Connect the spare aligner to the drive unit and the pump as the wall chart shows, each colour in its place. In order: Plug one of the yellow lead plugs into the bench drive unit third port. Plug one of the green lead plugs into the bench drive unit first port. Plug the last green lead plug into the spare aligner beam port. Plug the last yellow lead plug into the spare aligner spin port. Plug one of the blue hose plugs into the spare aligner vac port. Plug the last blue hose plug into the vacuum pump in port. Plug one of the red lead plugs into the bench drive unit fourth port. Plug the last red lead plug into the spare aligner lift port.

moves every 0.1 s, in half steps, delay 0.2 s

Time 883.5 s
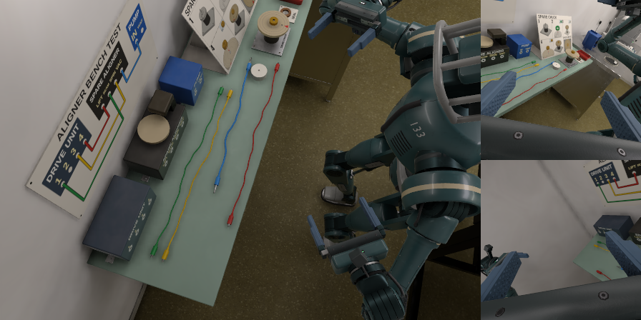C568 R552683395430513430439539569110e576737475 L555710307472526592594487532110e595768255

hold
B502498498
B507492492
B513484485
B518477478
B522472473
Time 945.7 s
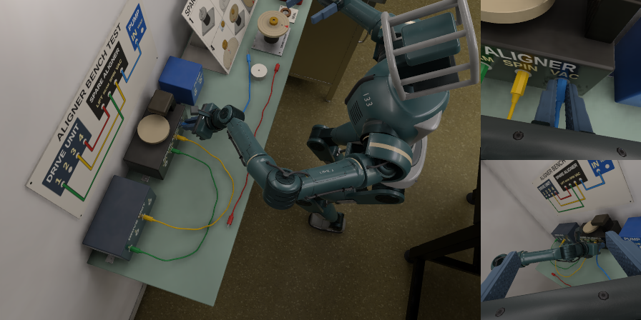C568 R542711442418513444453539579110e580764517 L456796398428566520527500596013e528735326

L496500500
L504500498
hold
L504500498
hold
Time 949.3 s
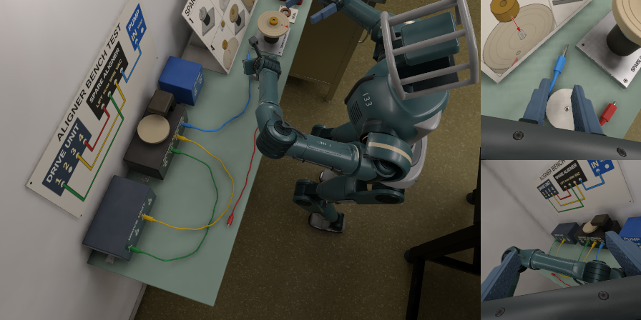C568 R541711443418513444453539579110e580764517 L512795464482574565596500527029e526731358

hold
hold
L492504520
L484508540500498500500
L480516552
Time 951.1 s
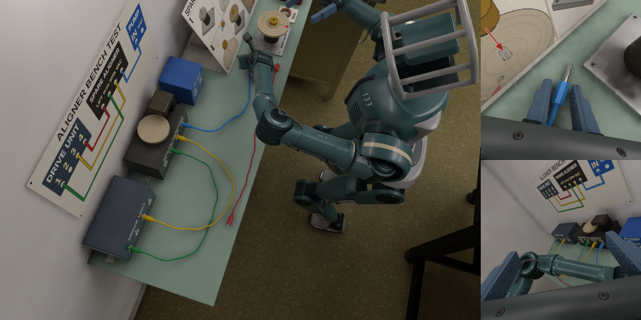C568 R541711443418513444453539579110e580764517 L507806477480574565596500529020e525742372

hold
hold
hold
L500478498
L500454494500498500500
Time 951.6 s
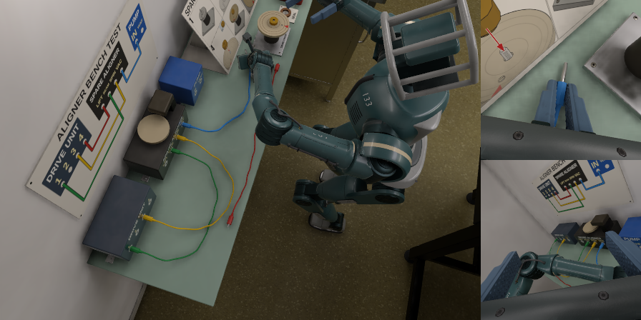C568 R541711443418513444453539579110e580764517 L507806477480574565596500529013e525742372

L494434480498492500500e508450480
L486430466498484500500e510442470
L474450452500476500500
L466478444500468500500
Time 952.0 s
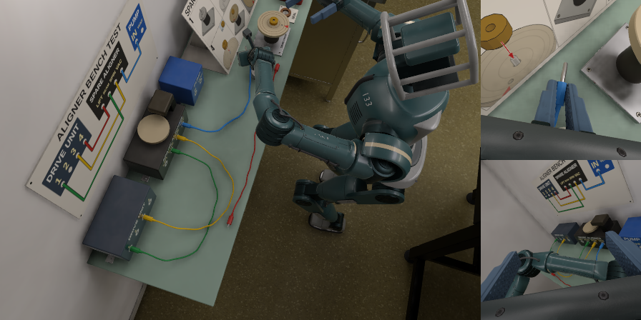C568 R541711443418513444453539579110e580764517 L507798475479574564595500531013e526736370

L462494440500464500500
L462496438500464500500
L462498438498466500500e508476474
L462498438498464502500
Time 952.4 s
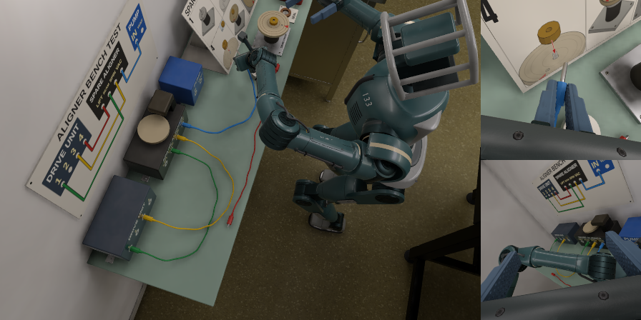C568 R541711443418513444453539579110e580764517 L500791464465573558586500551013e528727362

L462498438498464502500
L464496438500464500500
L464496436500464500500
L464496436500464500500e504488480
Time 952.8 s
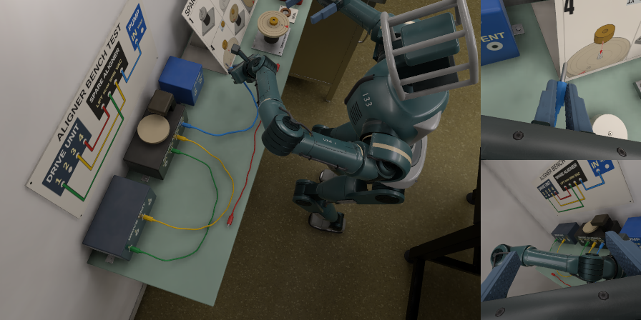C568 R541711443418513444453539579110e580764517 L492790450451573547570500572013e529723356

L464498436498466500500e506488482
L466500438498466500500e504492484
L464508442500466500500e500500488
L462516450500470502500
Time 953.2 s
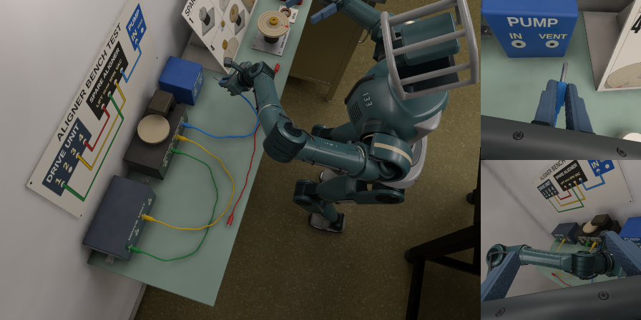C568 R541711443418513444453539579110e580764517 L485789436441574533548500588013e530721351

L466530470498482500500
L476534492500492500500
L488524500
hold
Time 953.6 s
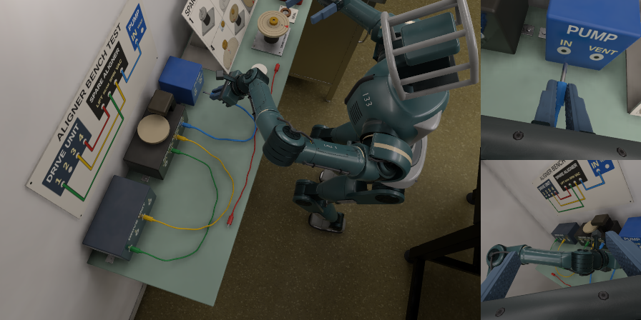C568 R541711443418513444453539579110e580764517 L477793426435574520529500596013e529723350

L500500500
hold
hold
hold
hold
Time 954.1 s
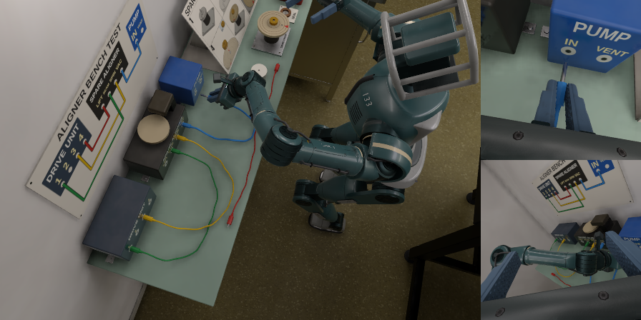C568 R541711443418513444453539579110e580764517 L475796426435573519528500596013e528725350

hold
L496500502500498500500
L494498502500498502500
L492498504500498502500
L492498504500496502500
L490498504500496502500
L490498504500498502500
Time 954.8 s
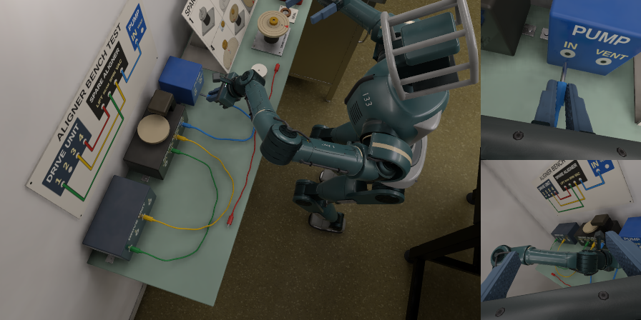C568 R541711443418513444453539579110e580764517 L474796426434573518527500596013e528725351

L490498504500498502500
L490500504
L488500504
L488500504
